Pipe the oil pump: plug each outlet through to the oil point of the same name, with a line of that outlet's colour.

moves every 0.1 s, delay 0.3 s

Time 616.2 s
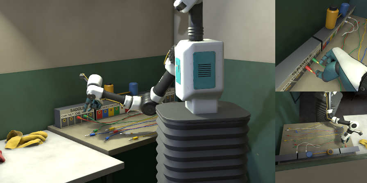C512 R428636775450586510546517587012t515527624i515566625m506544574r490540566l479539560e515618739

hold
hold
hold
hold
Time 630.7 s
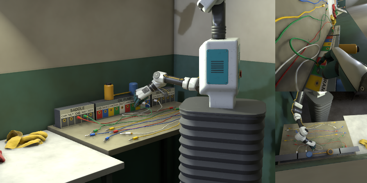C512 R496647845456578545428500431000t516536624i519559626m507545563r490543556l478541551e593605791

R496497507t507543474i509458472
R496497507
R496496507t506541476
R495496507
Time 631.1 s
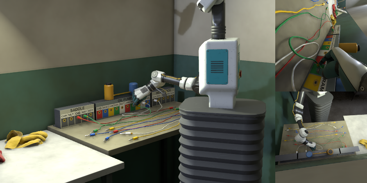C512 R494647847456578545429500430000t516537624i516559626m507545563r490543556l478541551e589604791

hold
Rt505541475
hold
hold
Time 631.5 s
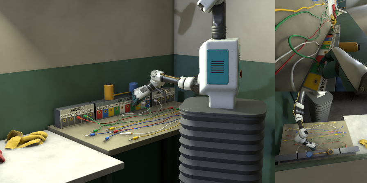C512 R494647848456578544429500430000t517539624i517560626m507545563r490543556l478541551e587604791

R498498501501502501500
R500498496501503501500
R500498495
R501498496t504532484i506465482
R500498497t502512496i502487496
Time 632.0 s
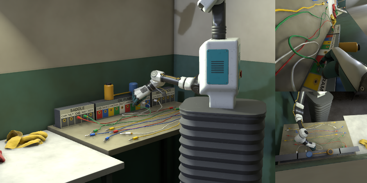C512 R494647847456578545428500431000t515539624i516560626m507545563r490543556l478541551e590605791

Rt501499500i500501500
R500497498t501498500i500504500
Rt501497499i500506500
Rt501492499i499508499m500501503r500500503l500500501
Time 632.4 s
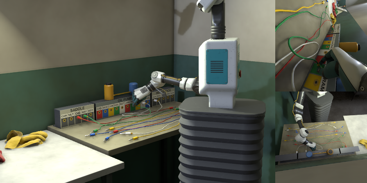C512 R494647847457578546427500431000t515537624i516560626m507545563r490543556l478541551e591605791

Rt500491500i499503500m500499506r500499504l501498506
Rt500494501m499500507r500498507l501499504
Rt500498501m499500506r500499504
Rt500501500r500501504l500500502
